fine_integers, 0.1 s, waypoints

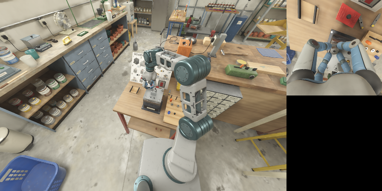R 549 215 176, 0 0 -100, -57 -82 0, 28, tips 0 -23 157, 25 0 158, 0 24 157, -25 0 158. Base. Camera 13 175 749, 60 10 -80, 16 -99 0
54909,21508,17560,29975,-9322,-10,2799,0,-2331,15659,2475,0,15780,0,2368,15702,-2471,0,15753,0,0,0

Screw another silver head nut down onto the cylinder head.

54911,21524,18178,31385,-102,0,3118,0,-2495,15761,2458,0,15777,0,2540,15802,-2452,0,15750,14,1,-5
